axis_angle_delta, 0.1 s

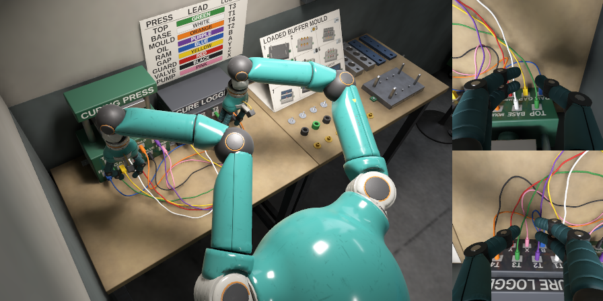R 548 -112 166, 3 2 -100, -11 99 1, 20, tips 0 -19 146, 12 18 147, -12 18 147. L 548 260 167, 3 0 -100, 11 99 0, 20, tips 0 19 145, 12 -18 146, -12 -18 146. Base. Camera -78 385 1025, 50 -38 -78, -56 -83 5

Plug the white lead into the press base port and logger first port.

right position: -2.8 -4.2 0.9; rotation: -0.57 0.82 -0.01 0.4; gripper: 2.0; thumb: 0.0 0.0 -0.1; index: 0.0 0.0 0.0; middle: 0.0 0.0 0.0
left position: -3.0 2.2 1.0; rotation: 0.39 0.92 0.03 0.4; thumb: 0.0 0.0 0.0; index: 0.0 -0.1 0.0; middle: 0.0 0.0 0.0
base: 0.0 0.0 0.0
